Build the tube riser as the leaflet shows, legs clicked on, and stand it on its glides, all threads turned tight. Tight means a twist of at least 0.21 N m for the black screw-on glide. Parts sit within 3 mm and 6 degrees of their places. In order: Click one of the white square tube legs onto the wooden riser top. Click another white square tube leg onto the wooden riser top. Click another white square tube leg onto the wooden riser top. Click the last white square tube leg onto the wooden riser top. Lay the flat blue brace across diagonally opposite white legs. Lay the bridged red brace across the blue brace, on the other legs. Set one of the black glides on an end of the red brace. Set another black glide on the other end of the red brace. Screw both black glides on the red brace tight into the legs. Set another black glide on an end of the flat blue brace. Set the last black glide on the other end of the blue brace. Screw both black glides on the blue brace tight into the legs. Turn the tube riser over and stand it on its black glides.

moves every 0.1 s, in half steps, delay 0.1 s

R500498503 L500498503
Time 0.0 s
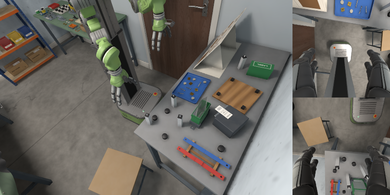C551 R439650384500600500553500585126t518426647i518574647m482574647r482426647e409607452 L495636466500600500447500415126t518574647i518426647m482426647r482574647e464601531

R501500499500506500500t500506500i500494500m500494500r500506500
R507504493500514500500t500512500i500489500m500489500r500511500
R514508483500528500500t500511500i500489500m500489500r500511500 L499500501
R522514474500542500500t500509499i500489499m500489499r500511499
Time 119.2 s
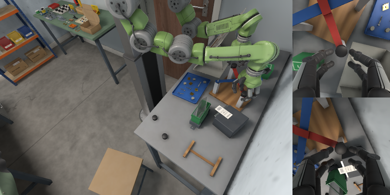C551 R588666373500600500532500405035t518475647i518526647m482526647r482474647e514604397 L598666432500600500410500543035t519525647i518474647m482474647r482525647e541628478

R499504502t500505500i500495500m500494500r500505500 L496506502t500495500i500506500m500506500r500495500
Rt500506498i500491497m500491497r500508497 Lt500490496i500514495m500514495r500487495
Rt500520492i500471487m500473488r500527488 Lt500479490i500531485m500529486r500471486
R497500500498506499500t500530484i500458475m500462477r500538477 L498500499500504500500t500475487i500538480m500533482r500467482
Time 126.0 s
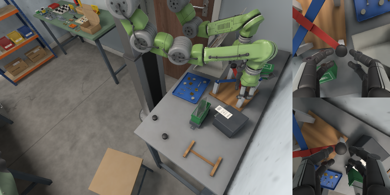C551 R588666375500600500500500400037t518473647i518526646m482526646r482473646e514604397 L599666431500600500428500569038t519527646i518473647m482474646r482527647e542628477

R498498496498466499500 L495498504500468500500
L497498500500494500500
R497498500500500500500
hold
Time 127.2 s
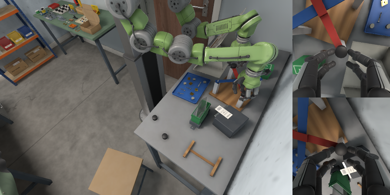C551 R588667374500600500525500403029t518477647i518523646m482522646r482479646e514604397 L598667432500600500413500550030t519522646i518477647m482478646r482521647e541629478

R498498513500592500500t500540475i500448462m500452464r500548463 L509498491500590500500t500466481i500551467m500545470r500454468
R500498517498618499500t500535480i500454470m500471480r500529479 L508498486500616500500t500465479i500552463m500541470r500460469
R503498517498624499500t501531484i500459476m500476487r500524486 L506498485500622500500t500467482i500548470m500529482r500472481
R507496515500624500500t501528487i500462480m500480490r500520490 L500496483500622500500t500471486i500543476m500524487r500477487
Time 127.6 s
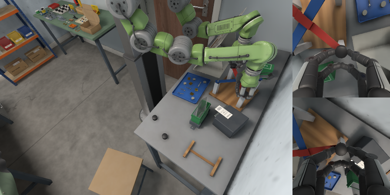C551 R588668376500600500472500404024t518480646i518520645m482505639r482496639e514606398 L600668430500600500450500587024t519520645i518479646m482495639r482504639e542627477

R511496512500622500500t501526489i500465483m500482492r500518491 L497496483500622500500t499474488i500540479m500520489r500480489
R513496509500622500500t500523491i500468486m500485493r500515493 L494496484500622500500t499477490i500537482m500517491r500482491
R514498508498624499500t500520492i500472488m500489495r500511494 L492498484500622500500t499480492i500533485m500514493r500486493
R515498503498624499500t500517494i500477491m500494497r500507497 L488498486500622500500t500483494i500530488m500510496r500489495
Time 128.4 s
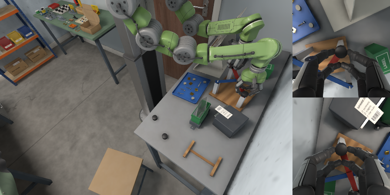C551 R595668378500600500415500553026t518479647i518522647m482507642r482493642e520607398 L597668423500600500597500526026t518520646i518478647m482493642r482505642e542622475

R508498486500624500500t501505498i500493498m500507502r500493502 L479498505500622500500t500494498i500512497m500495502r500505502
R504500483500622500500t501504499i500494498m500507502r500494502 L481498509500620500500t500496498i500509497m500493502r500506502
R500500483500622500500t500503499i500494499r500495502 L482500512500622500500t500496499i500508498m500493502r500507502
R497498483498622499500t500505498i500490497m500501500r500499500 L485500514500622500500i500507498m500495502
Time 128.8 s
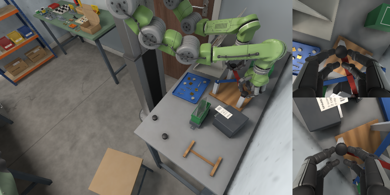C551 R597668375500600500475500597027t518479647i518523647m482514644r482487644e522606397 L594667424500600500588500453027t518521646i518479647m482489643r482509643e540620477

R494498484498624499500t500509497i500485496m500494498r500506498 L489498516500622500500t500492498i500511497m500502500r500499500
R490500483500624500500t500511496i500483494m500490496r500510496 L492498519500622500500t500487495i500518493m500510496r500490496
R486498485500624500500t500515495i500480493m500488496r500512495 L495500521500622500500t500483494i500523491m500516494r500485494
R484498489500622500500t500513495i500482493m500493497r500507497 L499500519500622500500t500485495i500520493m500510496r500490496
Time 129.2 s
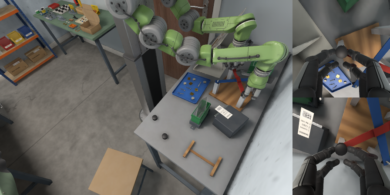C551 R596668372500600500558500582026t518479647i518521646m482511643r482490644e522607395 L591668427500600500522500403026t518522647i518480647m482488644r482511644e537617480

R481498492500622500500t500510497i500485495m500500501r500500501 L502498518500620500500t500488496i500516495m500502500r500498500
R481498496500622500500t500508498i500489497m500504502r500496502 L506498519500620500500t500491497i500512496m500497501r500502501
R478498499500624500500t500506498i500491497m500506502r500494502 L510498517500622500500t500493498i500509497m500495502r500505502
R479498502500624500500t500505498i500493498m500507502r500493502 L512498514500622500500t500494498i500507498m500494502r500506502
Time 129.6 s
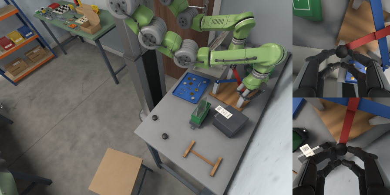C551 R593668370500600500600500509026t518479647i518521646m482508643r482492643e519610395 L592668430500600499441500419026t518522647i518480647m482492643r482506643e535614482

R481500506500616500500t500505499i500494499m500507502r500494502 L513498509500614500500t500495499i500505499m500493502r500507502
R488498506500574500500t500504499i500495499r500495502 L508500506501574498500i500504499
R493498503500530500500t500508498i500490498m500499500r500502500e500504500 L500500503501530498500t500492498i500508498m500499500r500500499e502476497
Rt500511496i500486495m500493497r500507497 Lt500489496i500512496m500505498r500495498
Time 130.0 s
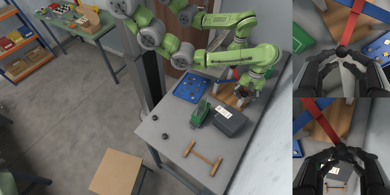C551 R589668371500600500579500439027t518478647i518522647m482515645r482485645e516613396 L595668432500600500402500480027t519523647i518479647m482486645r482513645e536610482

Rt500510497i500487496m500494498 Lt500488496i500515495m500508497r500492497
Rt500508497i500490496m500498499r500501499 Lr500494498
Rt500505499i500493498m500502501 L499498502t500492498i500511497m500502500r500498500
Rt500502500i500498500m500502501r500498501 Lt500497499i500504499m500498501r500502501
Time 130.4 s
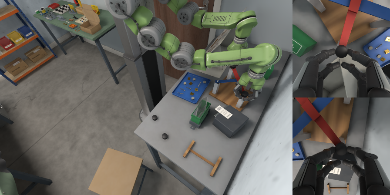C551 R589668371500600500578500437026t518479647i518521647m482510643r482491643e516613396 L595668432500600500402500483026t519521647i518479647m482491642r482507642e536608482

R497496500t500499500i500501500m500501500 L499496502t500501500i500499500m500496501r500504501
R497494500i500501500m500501500r500499500 L499494502t500501500i500498500m500495501r500505501
R500492500498492499500t500498499i500502500m500502500r500498500 L497492500500492500500t500502500i500498500m500495501r500505501
R505492496498452499500t500498499i500502499m500503500r500497500 L490492498500454500500t500502500i500497500m500496501
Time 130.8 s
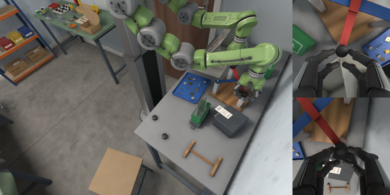C551 R589667371500600500578500437030t518477647i518523647m482512644r482489644e516613395 L595667432500600500402500482030t519524647i518478647m482488644r482511643e536608482

R511496495500410500500t500495500i500505500m500509501r500491501 L485496494500410500500t500505500i500494500m500491501r500509501
R515498496500386500500t500496500i500504500m500511502r500488502 L482498490500386500500t500504500i500496500m500490502r500511502
R516498499500380500500t500498500i500502500m500510502r500489502 L485498487500380500500t499501500m500490502r500511502
R515498503500380500500m500507502r500492502 L489498485500382500500r500508502
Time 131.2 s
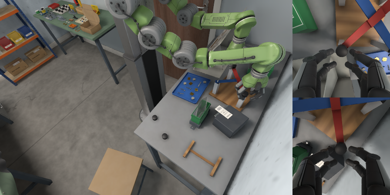C551 R592667370500600500600500495038t518473647i518527647m482521645r482480645e519611395 L593666431500600500430500428039t519528647i518473647m482479645r482520645e535610482

R515498506500380500500m500504501 L492500484501380498500i500500499m500496501r500505501
R515498510500380500500 L494498484501380498500
R510498514500378500500 L497498483498380499500
R506498516500378500500m500501500r500499500 L501498484498382499500
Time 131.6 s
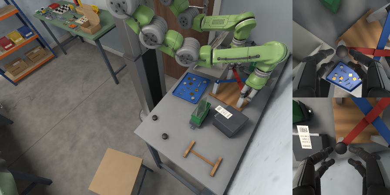C551 R596667372500600500561500579038t518473647i518527646m482526646r482474646e522607395 L591666427500600500518500402038t518527647i518473646m482474647r482526646e537615480

R503498517500380500500 L506500485500382500500
R502498518500380500500 L509498487500380500500
R497500518500380500500 L511500488500380500500
R493500517500380500500 L513498492501382498500
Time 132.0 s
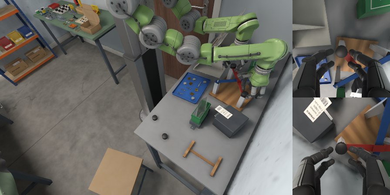C551 R597666375500600500491500600038t518473647i518527646m482526646r482473646e523606396 L593666424500600500580500440038t518527647i518473646m482474647r482526646e539617478

R489498516500380500500 L513498495500382500500
R484498516500380500500 L516498499500380500500
R484498513500380500500 L515500503500380500500
R481498509500380500500 L514498508501380498500
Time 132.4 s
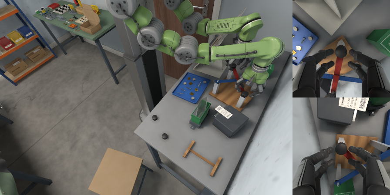C551 R595667378500600500420500560038t518473647i518527646m482527646r482473646e521607398 L597667423500600500598500519038t518527647i518473646m482474647r482526646e542620476

R479498505500380500500 L513498509501382498500
R479500502500380500500 L511498512500382500500
R480500498500380500500 L507498515500382500500
R480498493500380500500 L505498518500380500500
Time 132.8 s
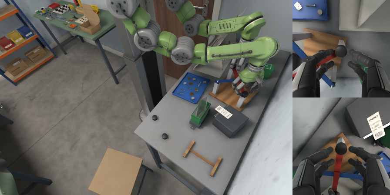C551 R591667379500600500405500469038t518473647i518527646m482527646r482473646e516608399 L600666426500600500542500591038t518527647i518473646m482474647r482526646e544624475

R482498490500380500500 L502500518501382498500
R485498487500378500500 L497500518501382498500
R487498484500380500500 L493498517500382500500
R491498481500380500500 L489498516500380500500
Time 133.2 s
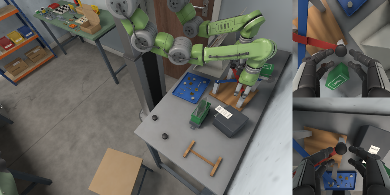C551 R588666377500600500452500412038t518473647i518527646m482527646r482473646e514607399 L600667429500600500470500595038t518527647i518473646m482474647r482526646e543626476

R494500484500388500500 L488498514500388500500
R497500490499426502500 L490498508500428500500
L495500504500472500500
hold
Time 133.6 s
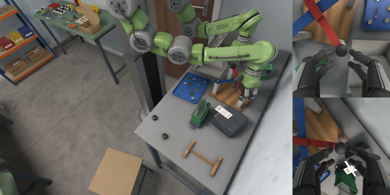C551 R588667374500600500514500401038t518473647i518527646m482527646r482473646e514605397 L598666431500600500419500558038t518527647i518473646m482474647r482526646e541628478

hold
R497504500t500503500i500498500m500498500r500502500 L496504499t500496499i500502500m500503500r500498500
R497508500t500508500i500492500m500492500r500508500 L496508499t500490499i500508500m500508500r500492500
R497508500t500512500i500488500m500489500r500512500e501494498 L496506499t500488500i500511500m500512500r500489500e501504498
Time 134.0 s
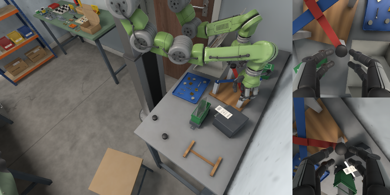C551 R588668374500600500514500401033t518476647i518525646m482525646r482475646e514605397 L598668431500600500419500559032t518523646i518475646m482476647r482524646e541629478

Rt500504499i500494499m500494499r500506499 Lt500496499i500506499m500506499r500494499
Rt500518492i500474488m500476489r500524489 L497500500t500481491i500529487m500527487r500474488
R497500500500508500500t500533481i500454470m500459472r500541472 L500502500501506498500t500466479i500549468m500543469r500457470
R498500506500548500500t500542472i500445455m500453460r500547460 L503500495500546500500t500459471i500556454m500546459r500454460
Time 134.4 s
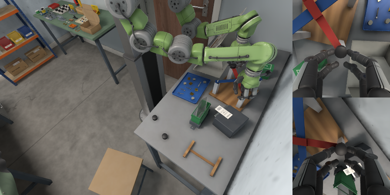C551 R588668374500600500513500401025t518479646i518521646m482508642r482492642e514604397 L598668431500600500419500559026t518520646i518478646m482494641r482507641e541629478

R500498514500592500500i500446456m500464469r500536469 L507498490500590500500t500460472i500554456m500536469r500463469
R503498517500618500500t501543471i500445455m500462469r500538469 L508498486500616500500t500458472i500557455m500538469r500461469
R506496516498624499500m500462470 L506498485500620500500r500462469
R510496514498624499500t501542472i500444455 L500498483500620500500
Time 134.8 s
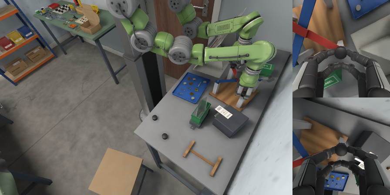C551 R588668377499600500452500413023t518481645i518520645m482504639r482496639e514606398 L600668429500600500469500595023t518518645i518478645m482496639r482505640e542628477

R512496511501624498500 L495498482500620500500
R514496508501624498500 L491498481500620500500
R517496504498624499500 L487498484500620500500
R516496502498626499500 L485496487500620500500
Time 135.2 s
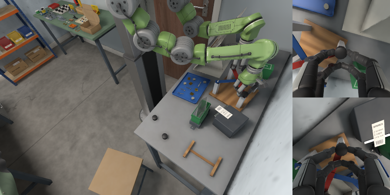C551 R591668379500600500402500481023t519481645i518521645m482504640r482495640e516607399 L599668425500600500550500586023t518518645i518479645m482496640r482505640e543625475

R516496499501626498500 L482498490500620500500
R515496493501624498500 L481496492500620500500
R511496491500624500500 L479496495500620500500
R508496489498624499500 L478496499500620500500
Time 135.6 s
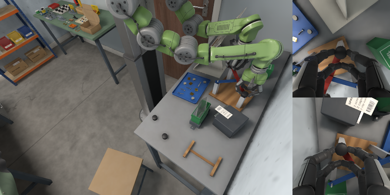C551 R595668378500600500423500564023t519481645i518520645m482504640r482495640e520607398 L596668423500600500598500519023t518518645i518478646m482496640r482505640e542623475

R506496485498624499500 L478496504500620500500
R503496482500624500500 L480496508500620500500
R498496482500624500500 L482496512500620500500
R493496483498624499500 L485496514500620500500
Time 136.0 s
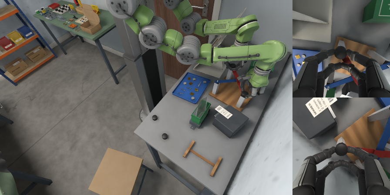C551 R597668375500600500499500600023t519481645i518521645m482504640r482495640e522606396 L593668424500600500579500439023t518518645i518478646m482496640r482505640e539621477

R490496483498620499500 L489496516500616500500
R489496485500602500500 L491496516500598500500
R491496489500580500500 L494496513500578500500
R490496490500568500500 L496496512500566500500
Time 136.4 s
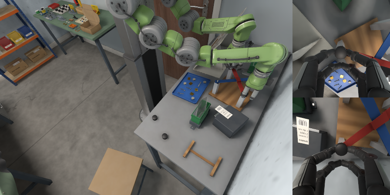C551 R595668372500600501569500572023t518481645i518521645m482504640r482495640e522607395 L591668427500600500516500401023t518518645i518479646m482496640r482505640e537618480

R490496493498562499500 L496498512500560500500
R492496494497540500500 L497498508500538500500
hold
R497496498500504500500 L498496503501502498500
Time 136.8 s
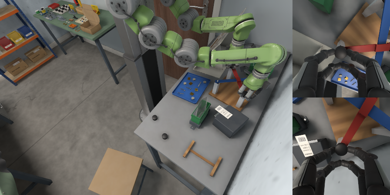C551 R594668371500600500589500545023t518481645i518521645m482504640r482495640e520608395 L591668428499600500481500402024t519518645i518479646m482496640r482505640e536616481

hold
hold
L497496505500510500500
L497496508500522500500
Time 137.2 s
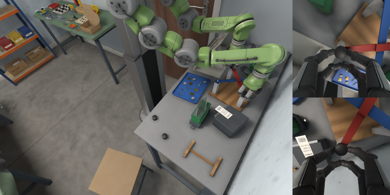C551 R594668371500600500590500544023t518481645i518521645m482504640r482495640e520609395 L591668428500600500479500402024t519518645i518479646m482496640r482505640e536616481

L497498508500530500500
L498496506498530499500
L498496506498530499500
L498496506500528500500
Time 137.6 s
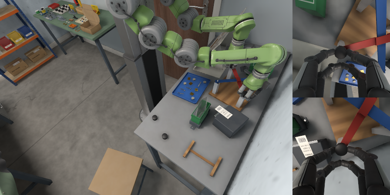C551 R594668371500600500590500545023t518481645i518521645m482504640r482495640e520609395 L592668429500600500458499409024t519518645i518479646m482496640r482505640e535615482

L498498506
L498498503501506498500
hold
L495496504t499459473i501557454m500538467r500461467
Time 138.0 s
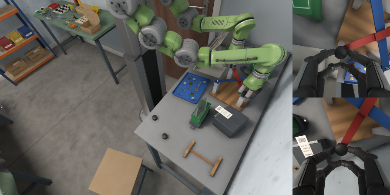C551 R594668371500600500590500544023t518481645i518521645m482504640r482495640e520609395 L592668429500600500452500413023t519518645i518479646m482496640r482505640e535615482

hold
hold
R498496496500510500500 L499496504500516500500
R496496495500520500500 L500496507500530500500
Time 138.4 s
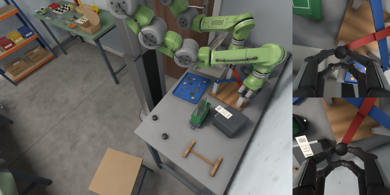C551 R594668371500600500590500544023t518481645i518521645m482504640r482495640e520609395 L592668430500600500451500413023t519518645i518479645m482496640r482505640e535615482

R493496495498524499500 L500498507500538500500
R493496495498524499500 L500498507500540500500
L501496508500540500500
R497496498500508500500 L501496506500536500500
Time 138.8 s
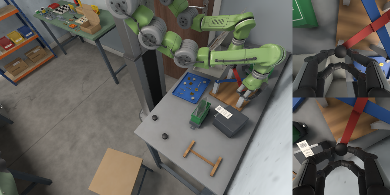C551 R593668370500600500596500529023t518481645i518521645m482504640r482495640e520609395 L593668431500600500427500432023t519518645i518478646m482496640r482505640e535614482

L499498504500524500500
hold
hold
hold
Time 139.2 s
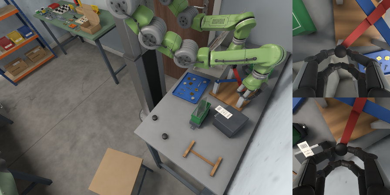C551 R593668370500600500596500529023t518481645i518521645m482504640r482495640e520609395 L593668431500600500420500440023t519518645i518478646m482496640r482505640e535613482

R501496498500494500500t501539477i501447461m500466473r500535473 L493496500500494500500t499463478i501553461m500534473r500465473
R503496500500486500500t501536480i501450465m500469477r500532477 L491496499500486500500t499466482i502550466m500531478r500469478
R506496499498480499500t501534482i501452469m500471480r500529480 L490498498498480499500t499468484i502548470m500528481r500471481
R506496499498480499500t500533483i501454471m500473482r500528481 L488498499498478499500t499470485i502546472m500526483r500473483
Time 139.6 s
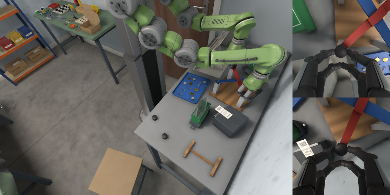C551 R594668370500600500594500535024t518480646i518520646m482504640r482495640e520609395 L592668431500600500424500435024t519518645i518479646m482496640r482505640e535613482

R506496499500484500500t500531484i501456473m500475484r500526483 L487498498500482500500t499471486i502544475m500524485r500475485
R506496499500488500500t500530486i501457475m500476485r500524485 L487498498500488500500t499473487i502541477m500521487r500478486
R507496497500488500500t500529486i501459476m500478486r500523486 L485498497500490500500t500475489i502538480m500519489r500480489
R507496497500488500500t500528487i501460478m500479487r500522487 L485498497501488498500t500476490i502537482m500517490r500482490
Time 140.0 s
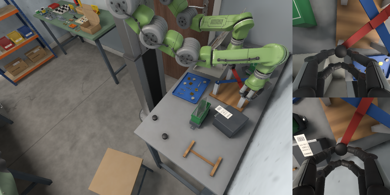C551 R596668370500600500589500545024t519480646i518520646m482505641r482495641e522607394 L590668430500600500433500426024t518519646i518478646m482496641r482506641e534614483

R507496497500488500500i501461479m500480488r500521488 L485498497501488498500t500477491i502535483m500516491r500483491
R506496499500490500500t499527488i501462480r500520488 L487498498500490500500t500478491i502534484m500515492r500484492
R506496499500492500500t499526488i501463480m500481489 L487498498500494500500t500480492i502532485m500513493r500486493
R504496498498494499500t499526489i501463481m500482490r500519489 L488498499500494500500t500482493i503529488m500510495r500489495
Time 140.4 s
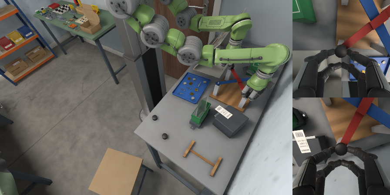C551 R597668370500600500586500551024t519480646i518520646m482505641r482495641e524605394 L588668429500600500438500422025t518519646i518478646m482495641r482506642e533615483

R501496498498494499500t500525489i501464482m500483490r500518490 L491498499t500484494i503526489m500507496r500492496
R500496500i501465482 L493498500500496500500t500486495i503524491m500505498r500494497
Rt500524490i501465483m500484491r500517491 Lt500487496i503522492m500504499r500495498
Rt500523491i501467484m500485492r500516492 Li503521492r500496498
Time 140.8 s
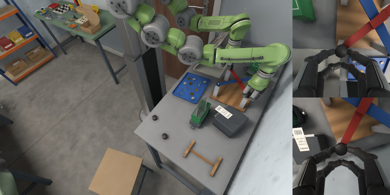C551 R598668370500600499585500553024t518480646i518520646m482505641r482495641e524605394 L587668429500600500440500420025t519520646i518478646m482494642r482506642e533615484

Rt500522491i501467484m500486492r500515492 Lt499488496i503520493m500503499r500497499
Ri501469485m500487493r500514492 Lt499489496i503518493m500502499r500499499
Rt500516494i501476490m500491495r500510495 Lt499491497i503515495m500499500r500502500
Rt500506499i500492498m500497499r500504499 Lt500492498i503514496m500497501r500502501
Rt500499500i500501500m500501500r500499500 Li503514496m500498501
Rt500499500i500501500 Lt500489496i503517494m500502499r500498499
Rt500499500i500501500m500501500r500498500 Li503517494m500502499
Rt500498500i500501500m500502500r500498500 L497500500t500491497i503515495m500501500r500499500
Rt500495499i500505499m500508501r500492501 Li503515495m500499500r500501500
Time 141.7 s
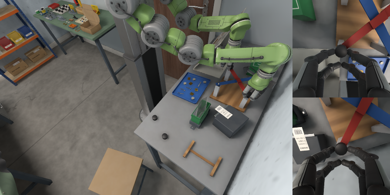C551 R598668370500600499585500553029t519477647i518523647m482507642r482492642e524604394 L587668429500600500440500420026t518520647i518478647m482493642r482508642e533615484

Rt500492499i500509499m500516503r500484503 Lt500491497i503516494m500501500r500499500
Rt500495500i500507500m500517504r500483504 Li503516495m500501500
Rt500498500i500503500m500514503r500486503 Li503516495
R497496500i500499501m500508502 Lt499490496i503517494m500501499
